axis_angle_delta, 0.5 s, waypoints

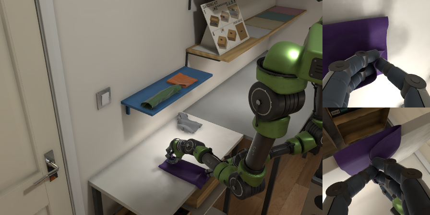R 394 -3 41, 70 44 -56, -20 87 44, 0, tips 0 -5 146, 12 3 148, -12 4 148. L 599 41 44, 44 -11 -89, 89 -9 45, 0, tips 0 5 146, 12 -4 147, -12 -6 148. Camera -189 1071 1093, 55 -67 -50, -76 -64 1

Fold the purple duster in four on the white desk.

right position: 0.1 -2.2 -1.9; rotation: -0.27 0.15 -0.95 0.3; thumb: 0.0 1.3 -0.6; index: 0.0 -1.1 -0.5; middle: 0.0 -1.0 -0.4
left position: 0.2 -2.2 -1.9; rotation: 0.64 -0.06 -0.77 3.1; thumb: 0.0 -1.4 -0.6; index: 0.0 1.1 -0.5; middle: 0.0 1.0 -0.5
